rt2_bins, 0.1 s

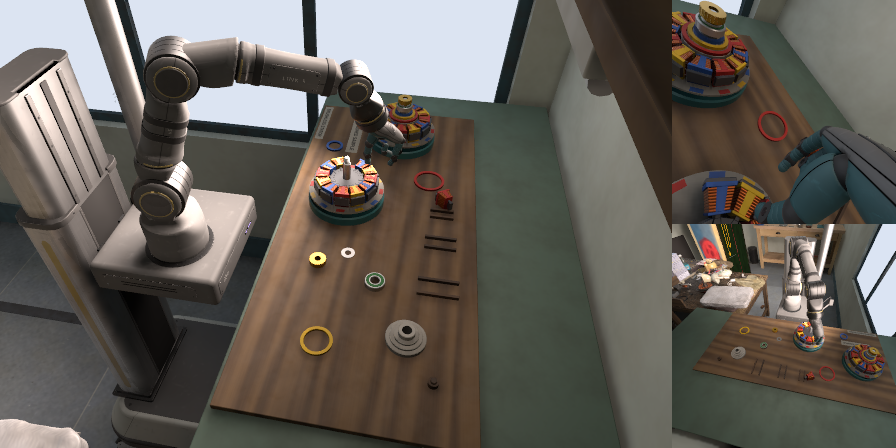R 479 173 116, -21 1 -98, 93 32 -20, 25, tips 13 13 104, 13 64 105, 6 37 54. Base. Camera 545 -699 765, -13 71 -69, 98 18 0

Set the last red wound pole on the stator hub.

0 139 128 127 127 116 102 173 128 128 128 128 128 128 128 128 130 128 128 128
